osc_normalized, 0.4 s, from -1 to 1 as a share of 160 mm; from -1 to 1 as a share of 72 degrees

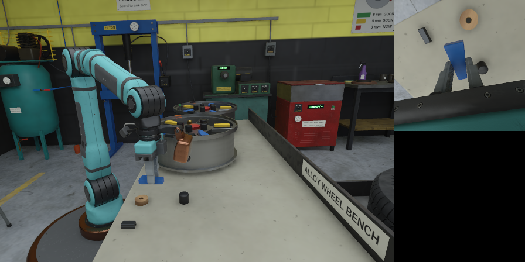R -102 -496 115, -1 0 -100, 93 36 -1, 24. Base. Camera -564 -931 435, 82 50 -28, 51 -86 -3

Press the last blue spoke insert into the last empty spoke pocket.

[0.519, 0.135, 0.271, 0.002, -0.004, -0.248, 1.00, 0.000, 0.000, 0.000]
